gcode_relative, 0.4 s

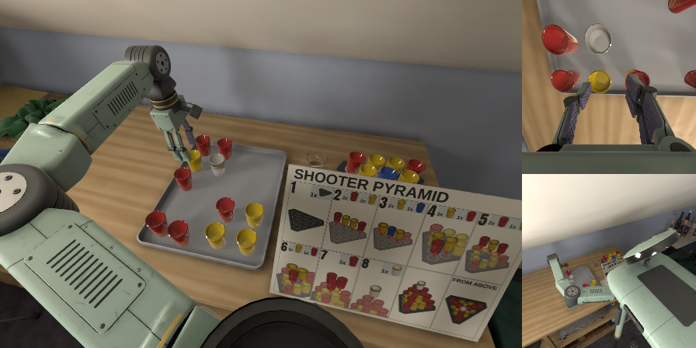R 704 336 115, 4 -10 -99, -100 0 -4, 57. Base. Head 12 48. Camera 233 16 585, 66 14 -74, 21 -98 0

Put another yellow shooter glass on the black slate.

G91 G1 X-0.1 Y3.4 Z-0.1
